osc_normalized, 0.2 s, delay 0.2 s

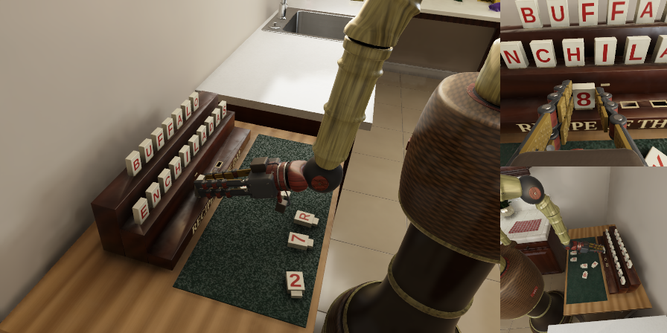R 539 451 75, 88 30 -36, 33 -95 0, 33. Camera 76 970 645, 45 -67 -60, -81 -59 5

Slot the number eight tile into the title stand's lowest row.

[0.001, -0.001, -0.002, 0.000, 0.000, 0.000, 0.62]
